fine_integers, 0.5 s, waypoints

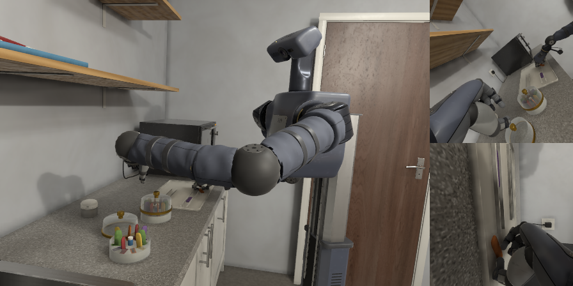R 300 -556 6, 13 -66 -74, 99 14 5, 7, tips 16 30 107, 18 60 109, 7 43 74, -10 40 66, -22 39 59. L 555 35 237, 0 -49 -87, 1 87 -48, 8, tips 15 -30 124, 16 -64 125, 7 -44 74, -10 -40 66, -21 -39 60. Base. Camera 491 897 463, -17 -98 -13, -98 17 5
30030,-55620,578,16475,18659,-5841,685,1633,2999,10675,1787,6038,10881,651,4331,7375,-976,4012,6596,-2173,3862,5950,55529,3484,23743,150,30353,-7854,830,1509,-3038,12450,1573,-6366,12521,665,-4369,7400,-975,-3983,6615,-2117,-3888,5963,0,0,0

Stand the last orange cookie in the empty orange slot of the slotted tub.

29983,-55719,736,16603,18731,-5942,0,1740,3413,10524,1891,5664,10589,654,4337,6935,-974,4016,6163,-2057,3983,5611,55557,3408,23748,151,30357,-7840,825,1523,-3044,12446,1566,-6391,12522,663,-4363,7403,-978,-3990,6618,-2112,-3912,6001,4,-3,-2
